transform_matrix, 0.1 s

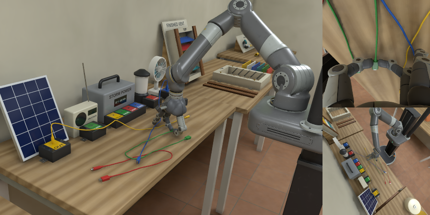R 491 107 20, 2 -9 -100, 91 -41 6, 10, tips 0 -19 157, 30 109 170, 0 14 160, -30 109 170. Base. Camera -93 1257 646, 46 -81 -37, -85 -52 9
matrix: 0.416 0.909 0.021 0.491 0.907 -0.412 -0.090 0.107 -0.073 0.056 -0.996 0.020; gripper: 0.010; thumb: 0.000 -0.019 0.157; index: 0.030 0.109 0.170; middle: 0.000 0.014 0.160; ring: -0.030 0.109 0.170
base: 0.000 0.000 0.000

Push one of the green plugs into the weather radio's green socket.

matrix: 0.416 0.909 0.017 0.491 0.906 -0.413 -0.090 0.107 -0.075 0.053 -0.996 0.037; gripper: 0.000; thumb: 0.000 0.004 0.141; index: 0.030 0.107 0.171; middle: 0.000 -0.023 0.130; ring: -0.030 0.103 0.173
